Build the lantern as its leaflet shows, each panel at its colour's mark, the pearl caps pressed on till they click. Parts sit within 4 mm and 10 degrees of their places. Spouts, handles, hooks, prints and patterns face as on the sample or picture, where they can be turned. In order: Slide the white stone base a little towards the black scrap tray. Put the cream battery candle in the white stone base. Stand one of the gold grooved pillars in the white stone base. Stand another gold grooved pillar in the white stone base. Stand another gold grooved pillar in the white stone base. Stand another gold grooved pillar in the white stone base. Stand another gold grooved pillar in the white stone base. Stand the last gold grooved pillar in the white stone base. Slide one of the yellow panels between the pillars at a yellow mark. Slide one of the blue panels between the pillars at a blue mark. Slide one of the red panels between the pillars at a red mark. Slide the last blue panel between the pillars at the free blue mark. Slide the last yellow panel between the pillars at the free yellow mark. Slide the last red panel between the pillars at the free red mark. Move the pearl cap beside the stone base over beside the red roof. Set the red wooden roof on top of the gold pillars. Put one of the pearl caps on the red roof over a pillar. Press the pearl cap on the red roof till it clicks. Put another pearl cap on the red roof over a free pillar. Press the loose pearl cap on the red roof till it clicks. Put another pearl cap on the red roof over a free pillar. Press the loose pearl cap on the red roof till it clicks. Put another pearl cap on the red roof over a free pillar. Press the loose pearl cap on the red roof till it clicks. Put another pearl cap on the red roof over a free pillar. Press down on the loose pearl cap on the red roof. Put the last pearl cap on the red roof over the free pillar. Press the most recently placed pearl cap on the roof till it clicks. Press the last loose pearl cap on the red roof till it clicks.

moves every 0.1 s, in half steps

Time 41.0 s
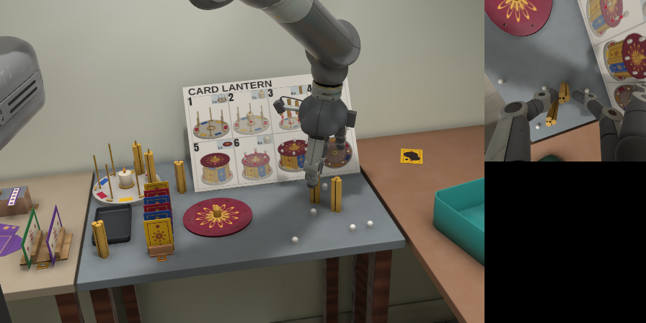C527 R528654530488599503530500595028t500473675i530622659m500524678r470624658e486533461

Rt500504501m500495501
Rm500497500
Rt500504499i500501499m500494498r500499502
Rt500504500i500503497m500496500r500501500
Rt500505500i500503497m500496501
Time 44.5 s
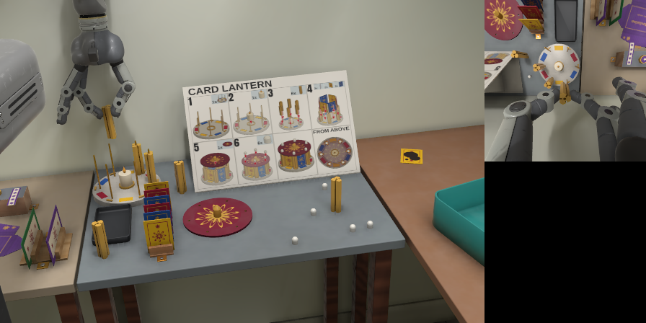C527 R413625562501599487401499488014t500480675i530594677m500517677r470601674e438503492

R485506511
hold
R501500498500500500500
hold
hold
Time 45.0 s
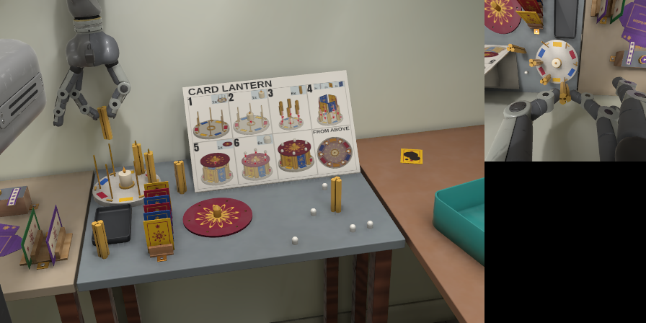C527 R411626563502599488401500485014t500480675i530594677m500517677r470601674e436504492

R500506500500500503500
R501512498500502506500
R501514498499502504500
R501514498
R500514500
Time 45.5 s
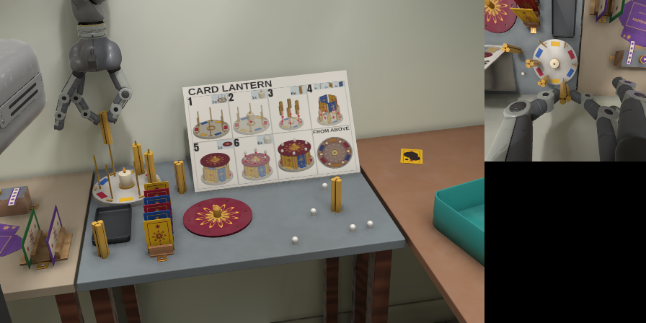C527 R411629563499599488401497486014t500480675i530594677m500517677r470601674e438507492

R500518500
R500532500
R500548500502500501500
R498562499
R500564500
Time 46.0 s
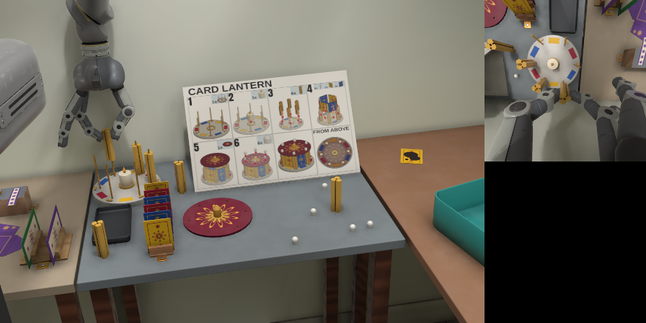C527 R411641563498599488401497486014t500480675i530594677m500517677r470601674e436515494

R500556500500500500500
R500542500
R500530500
R500520500
R500510500
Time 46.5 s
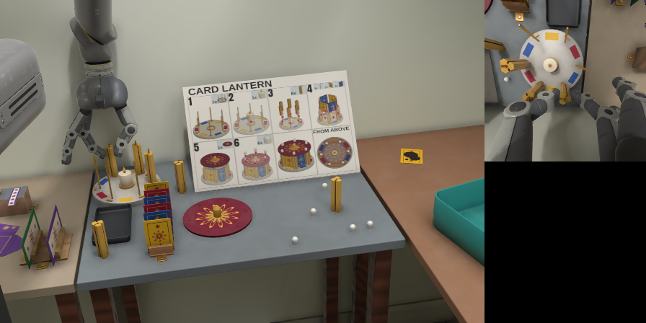C527 R411651563498599488401497486014t500480675i530594677m500517677r470601674e433524494

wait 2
Rt500509497m500485495r500499500
Rt500503499m500495498
Rt500499500m500501500r500501500
Rt500498500m500502500r500501500
Rt500497500m500503500
R500496500t500496500m500504500
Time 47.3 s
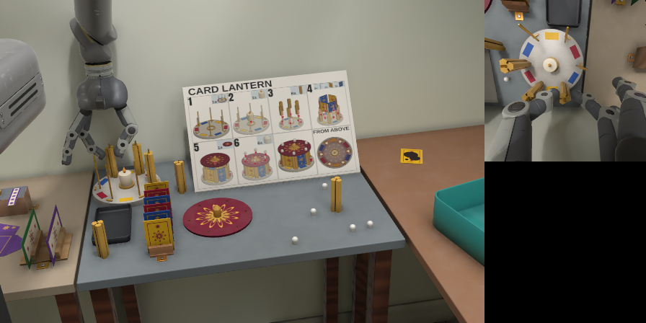C527 R411651563498599488401497486020t500477675i530594677m500520678r470601674e433524494

R500478500t500489500i500515492m500510500r500511493
R503458500t500491500i500517491r500513491e517466496
R511456496500502500500i500520488r500514491
R521468489500508500500i500516489m500503500r500514490
R544474480500516500500i500513490r500511491
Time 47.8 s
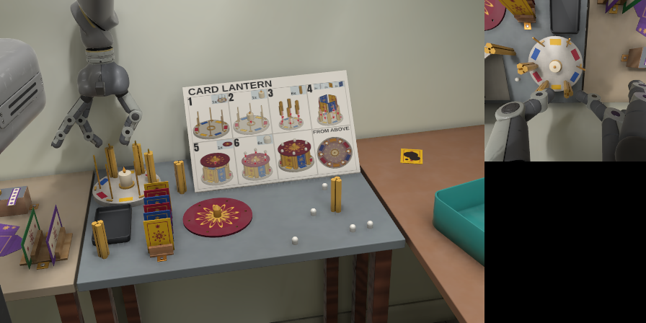C527 R414642562498599489401497490038t500468676i530618663m500530678r470619662e438516493

R567472469500524500500r500507494
R592470458502532501500i500505496r500505496
R606470452502538501500
R611474449501540498500e582452452
R610478450501540498500
